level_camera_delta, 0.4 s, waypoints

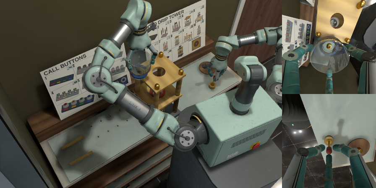R 410 1242 1088, 0 100 0, 16 0 99, 25, tips 0 -21 146, 18 10 147, -18 10 146. L -9 878 861, 0 100 0, 98 0 -18, 92, tips 0 56 147, 47 -25 147, -46 -26 147. Base. Camera 1345, 0 79 61, 100 0 0

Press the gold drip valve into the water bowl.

R501500500500500500501t500500500i500500500m500500500 L589502551500500500485t500477497i471518493m529517493 B500500500
